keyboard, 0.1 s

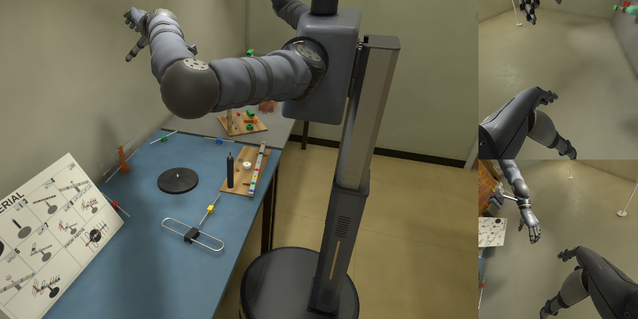R -99 125 1218, -71 71 5, -55 -50 -67, 96, tips 15 -12 123, 24 105 124, 6 106 125, -10 40 68, -21 38 63. L -299 247 977, -71 61 35, -2 48 -88, 96, tips 15 12 123, 21 -106 124, 4 -106 125, -13 -107 122, -28 -104 102. Camera 792, 0 55 84, 100 0 0

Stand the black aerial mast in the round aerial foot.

R> d1 f5 s2 q1 l1 thumb 0 5 1 index 0 -7 1 middle 0 -5 0 little 0 0 -3
